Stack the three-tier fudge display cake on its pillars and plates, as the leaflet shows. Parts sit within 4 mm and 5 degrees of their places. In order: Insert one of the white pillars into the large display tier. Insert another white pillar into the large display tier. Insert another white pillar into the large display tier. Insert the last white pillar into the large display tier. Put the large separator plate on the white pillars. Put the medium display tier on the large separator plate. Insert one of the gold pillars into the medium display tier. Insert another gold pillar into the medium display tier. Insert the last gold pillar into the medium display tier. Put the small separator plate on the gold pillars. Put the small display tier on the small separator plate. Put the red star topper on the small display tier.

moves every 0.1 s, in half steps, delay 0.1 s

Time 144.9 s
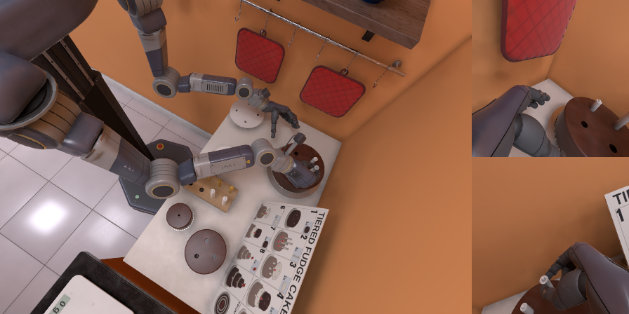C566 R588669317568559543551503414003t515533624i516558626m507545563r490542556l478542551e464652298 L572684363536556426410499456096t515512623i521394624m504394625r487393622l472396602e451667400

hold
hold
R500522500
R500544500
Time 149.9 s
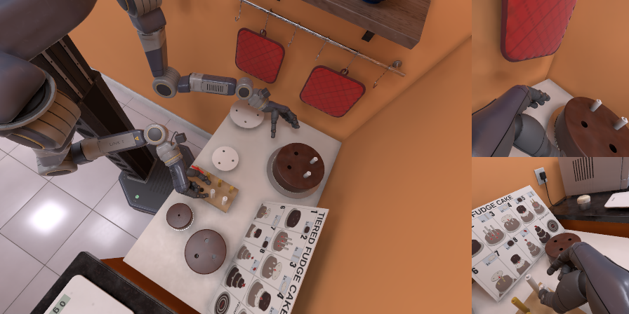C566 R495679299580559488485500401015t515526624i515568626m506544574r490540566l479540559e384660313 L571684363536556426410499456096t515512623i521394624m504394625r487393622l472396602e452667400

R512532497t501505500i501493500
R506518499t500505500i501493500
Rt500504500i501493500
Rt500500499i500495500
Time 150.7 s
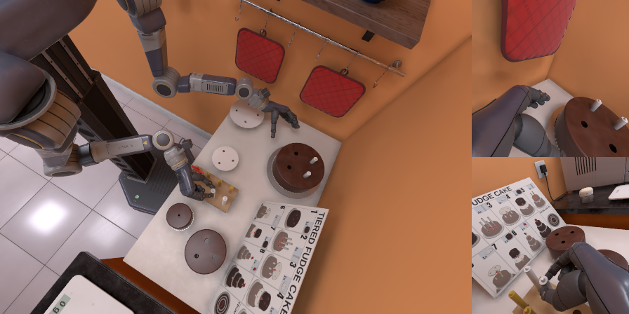C566 R498686298580559488485500401004t515531624i516557626m506544573r490540565l479540559e387661313 L571684363536556426410499456096t515512623i521394624m504394625r487393622l472396602e452667400

Ri502487495m500500497r500500497
Rm500500497l501501498
Rt502514496m500500497r500500497l500500498
R498486499
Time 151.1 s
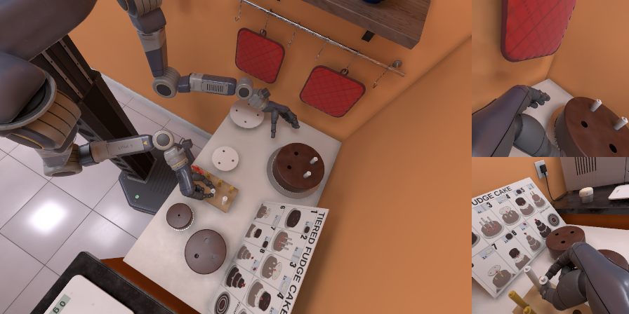C566 R498686298580559488485500401003t515532624i516557625m506544569r490540561l479540556e387661313 L571684363536556426410499456096t515512623i521394624m504394625r487393622l472396602e452667400

R498464499m500500497r500501497l500500498
R499446502
R499438502
R512432507500496500500m500500497r500501498l500501498
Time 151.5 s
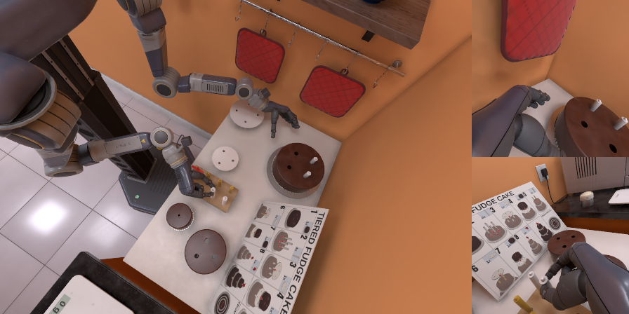C566 R498679298580559488485500401003t515532624i516557625m506544566r490541558l479540553e387662313 L571684363536556426410499456096t515512623i521394624m504394625r487393622l472396602e452667400

R537428518500490500500
R555428527500484500500
R565428530500482500500m500501499r499501499l500501499
R570434534500480500500
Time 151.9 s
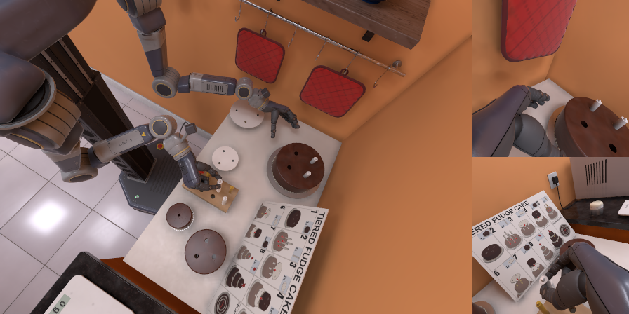C566 R504666301580559492490500401003t515532624i516557625m506544564r490542557l478541551e399666310 L571684363537556426410500456096t515512623i521394624m504394625r487393622l472396602e452667400

R575444538500478497500
R581456540501478498500
R584468542500478500500
R588478543500478500500
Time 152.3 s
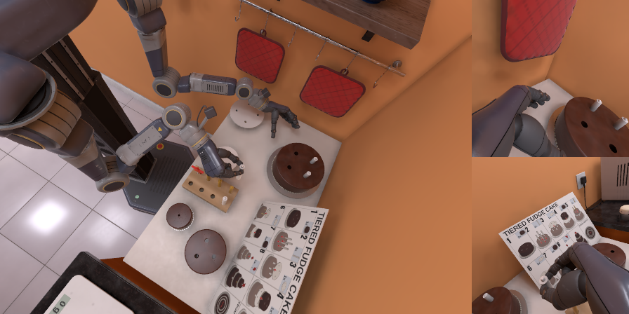C566 R520653309581559504505500400004t515532624i516557626m506545563r490543556l478542551e423668305 L572684363537556426410499456096t515512623i521394624m504394625r487393622l472396602e452667400

R590486544500480500500
R590494544500480500500
R590500544501480498500
R590504544501480498500
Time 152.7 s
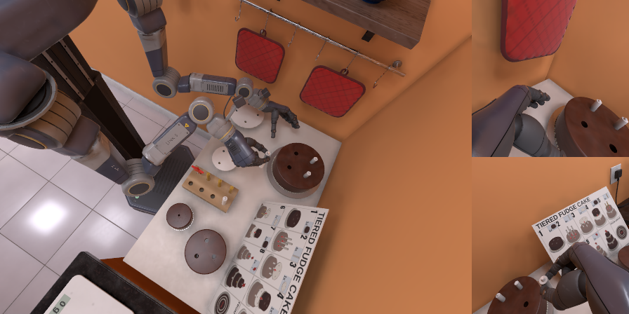C566 R542649321578560518523500403004t515532624i516557626m506545563r490543556l478542551e443664302 L572684363537556426410499456096t515512623i521394624m504394625r487393622l472396602e452667400

R590510544501478498500
R588516543500478500500
R587524542500480500500
R584534542501480498500e550468501
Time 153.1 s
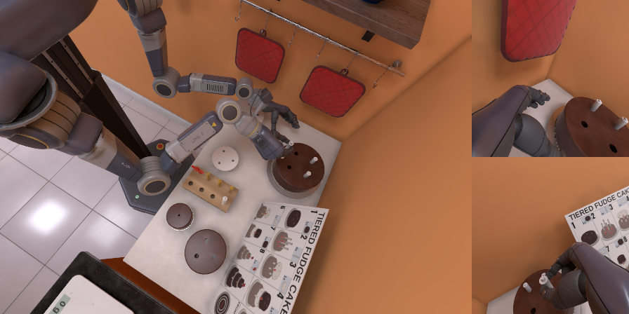C566 R560651329575559529536500407004t515532624i516557626m506545563r490543556l478542551e456658302 L572684363537556426410499456096t515512623i521394624m504394625r487393622l472396602e452667400

R581542540501480498500
R564546532500484500500
R537546521500490500500
R514534508501494498500
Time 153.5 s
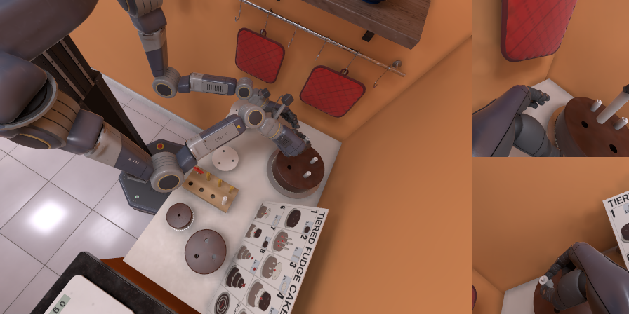C566 R578659339570559539549500413004t515532624i516557626m506545563r490543556l478542551e466651304 L572684363537556426410499456096t515512623i521394624m504394625r487393622l472396602e452667400

R502518501
hold
hold
hold
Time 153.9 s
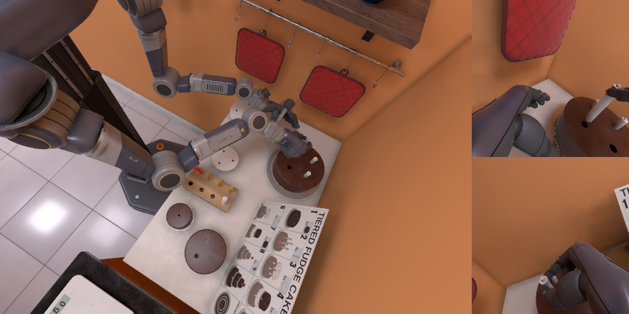C566 R582664341569559542552500415004t515532624i516557626m506545563r490543556l478542551e466651304 L571684363536556426410499456096t515512623i521394624m504394625r487393622l472396602e451667400

hold
hold
R497498498
hold
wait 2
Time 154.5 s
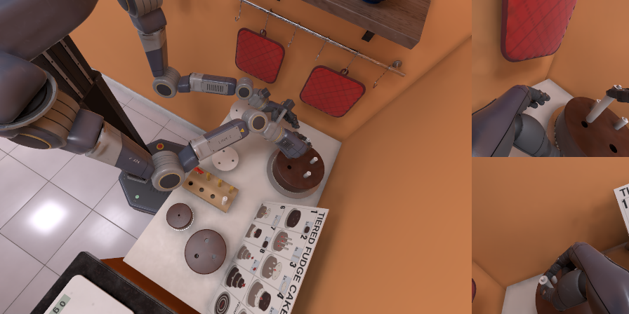C566 R582665340569559542552500415004t515532624i516557626m506545563r490543556l478542551e466651304 L572684363536556426410499456096t515512623i521394624m504394625r487393622l472396602e452667400

R496504499503500502500
R494510498506500502500
R495512496504500501500t502514496i502488496
R497514498
R498514499
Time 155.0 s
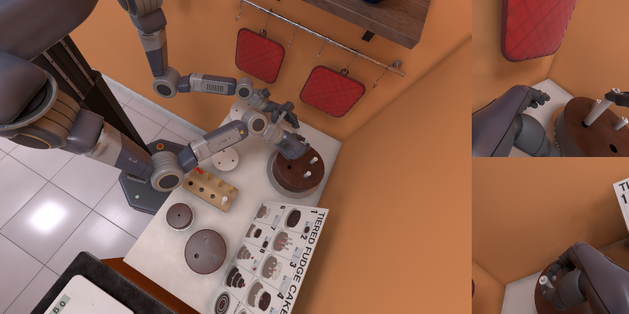C566 R581667340568558544552503415004t515532624i516557626m506545563r490543556l478542551e465652304 L572684363536556426410499456096t515512623i521394624m504394625r487393622l472396602e452667400

R497512500
R497506500
hold
hold
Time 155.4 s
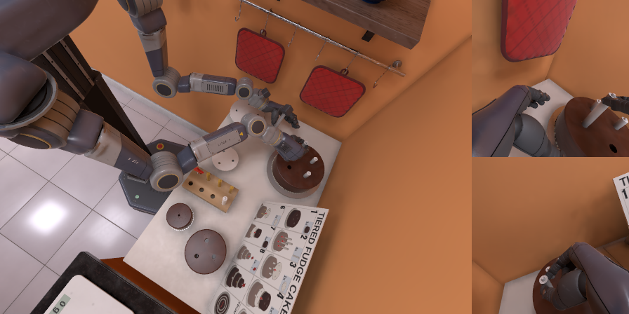C566 R581669340568558544552503415004t515533624i516558626m506545563r490543556l478542551e464652304 L572684363536556426410499456096t515512623i521394624m504394625r487393622l472396602e452667400

R497520500
R499544502
R499558502
R499558502t502510497i502490497
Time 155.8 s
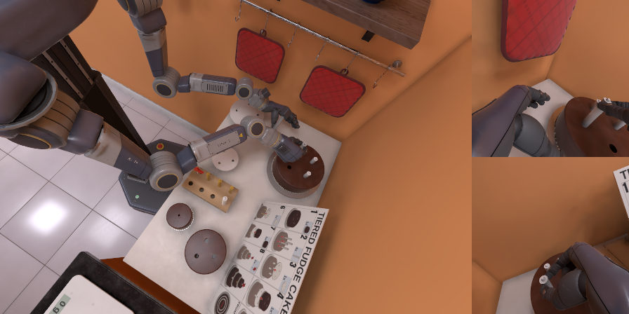C566 R581674340568559544552503415004t515533624i516558626m506545563r490543556l478542551e464653305 L572684363536556426410499456096t515512623i521394624m504394625r487393622l472396602e452667400

R497548500t501503499i501497499
R496534499t500499500i500501500
R497518500t500498500i499502500
Rt500497500i499503500
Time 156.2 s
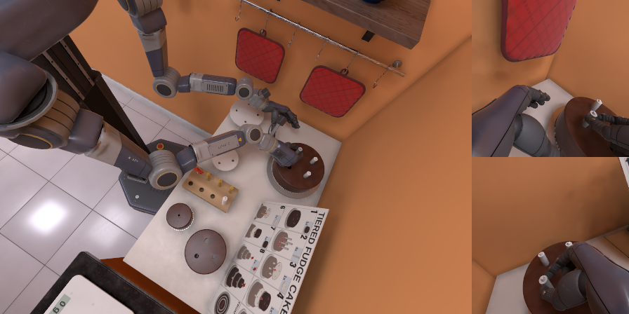C566 R581685340569558544552503415005t515531624i516559626m506545563r490543556l478542551e463654306 L572684363536556426410499456096t515512623i521394624m504394625r487393622l472396602e452667400

Rt500496500i499504500
Rt500492500i499510499m500498503r500500503l501498504
Rt500496500i499508499m500499504r500499504l500499503
Rm500499507r500498507l501498506
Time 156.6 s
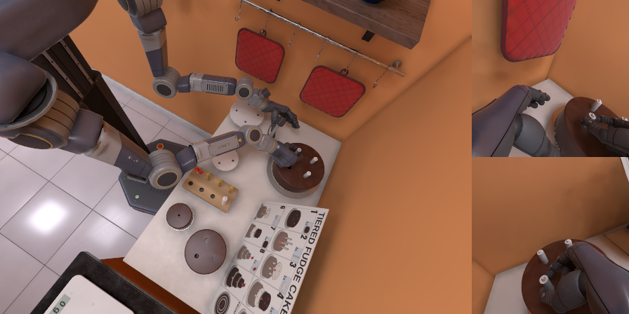C566 R581686340568558544552503415010t515528624i515562626m506545563r490543556l478542551e463654306 L572684363536556426410499456096t515512623i521394624m504394625r487393622l472396602e452667400

Ri500501500m500500504r500499504l500499503
Rr500501503l500500503
Rm500500502r500500502l500500502
Rr500500502
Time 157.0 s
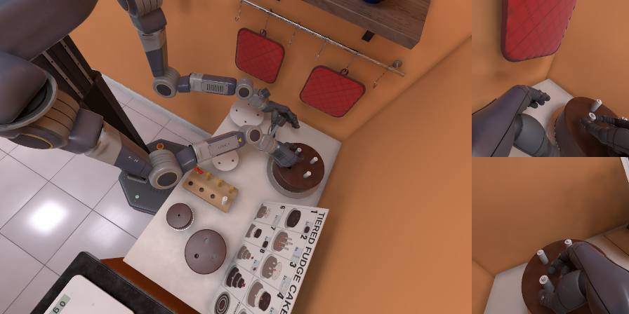C566 R581686340568558544552503415016t515525624i515569625m506544569r490541563l478540557e463654306 L572684363536556426410499456096t515512623i521394624m504394625r487393622l472396602e452667400

Rm500500502
R496488499m500500502r500500501l501500501
R491470495m500500502r500499501
R477458487500502500500t500502500i500498500m500500502e488506483
R452458478500508500500t501507499i501493499m499500500r500500499l500500499
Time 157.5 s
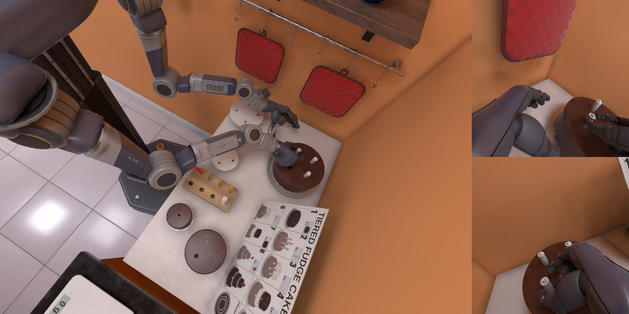C566 R581683340568558544552503414016t515525624i515569625m507543572r490541565l479540559e462654306 L572684363536556426410499456096t515512623i521394624m504394625r487393622l472396602e452667400

R426470471500514500500t500502500i500498500m500500501r500500501l500499500
R410488469500518500500t500499500i500501500m500500501
R403498468498522499500
R400500468498524499500
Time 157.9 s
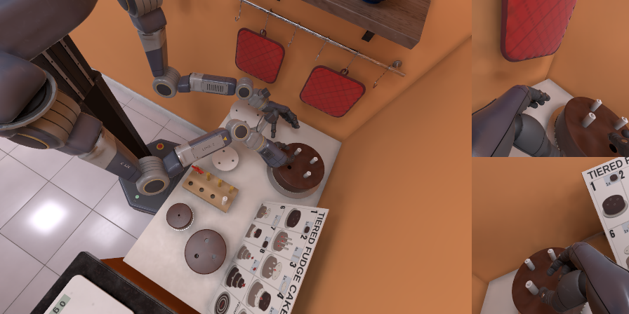C566 R569677335571559539546503411010t516529624i516566625m506543573r490540565l478539559e451660303 L572684363536556426410499456096t515512623i521394624m504394625r487393622l472396602e451667400

R400500468498524499500
R402502467498524499500
R403502465500524500500
R404502461499524502500
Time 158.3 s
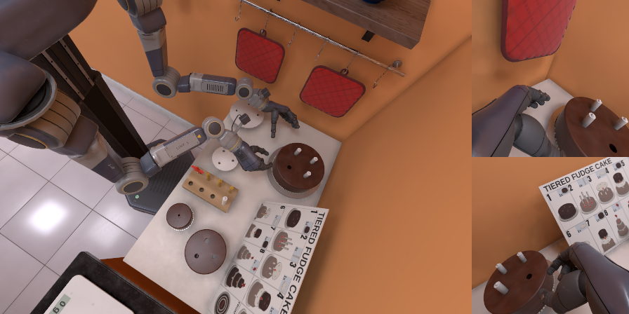C566 R548677328577559525530502405014t515526624i515568625m506543574r490540566l478539559e433667304 L571684363536556426410499456096t515512623i521394624m504394625r487393622l472396602e452667400

R407502453497524500500
R412502447498524499500
R418502439498524499500
R423502433497524500500
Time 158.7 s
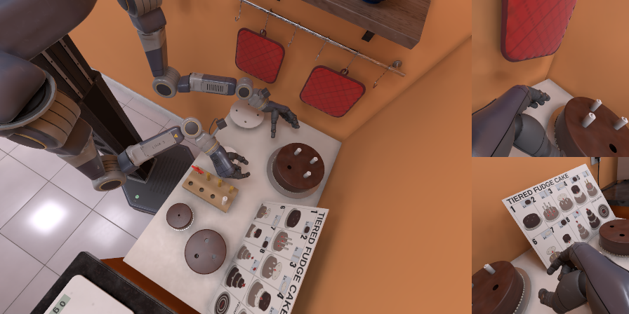C566 R526677317580559509510502401014t515526624i515568625m506543574r490540566l478539559e415668307 L571684363536556426410499456096t515512623i521394624m504394625r487393622l472396602e452667400

R428500429497524500500
R436500425498524499500
R447502431498520499500
R459500448500516500500
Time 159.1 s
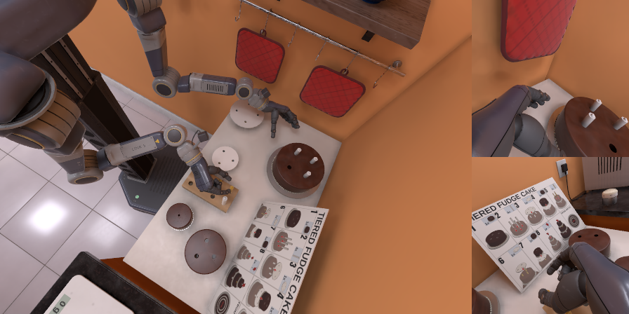C566 R511677300581559494493500400014t515526624i515568625m506543574r490540566l478539559e399666310 L571684363536556426410499456096t515512623i521394624m504394625r487393622l472396602e452667400

R474500468500510500500
R488500486
hold
hold
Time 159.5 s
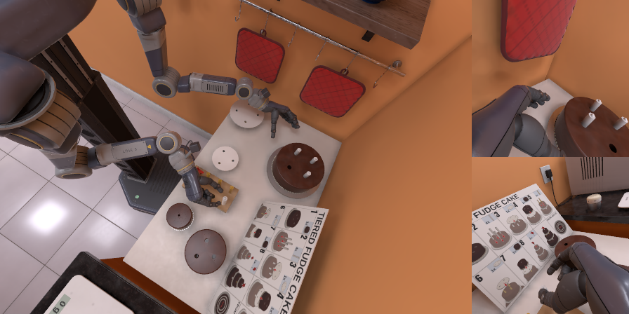C566 R505677292580559488485500401014t515526624i515568625m506543574r490540566l478539559e393664313 L571684363536556426410499456096t515512623i521394624m504394625r487393622l472396602e452667400

hold
hold
R499500502
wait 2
R507518501
R517536498t500503500i500497500
R518540496t500504500i500496500
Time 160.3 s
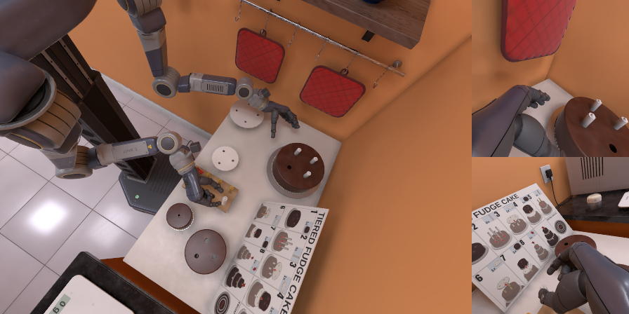C566 R505678292580559488485500401014t515526624i515568625m506543574r490540566l478539559e394664312 L571684363536556426410499456096t515512623i521394624m504394625r487393622l472396602e452667400

R514532498t500504500i500496500
R506518499t500504500i500496500
Rt500503500i500496500
Rt500503500i500496500
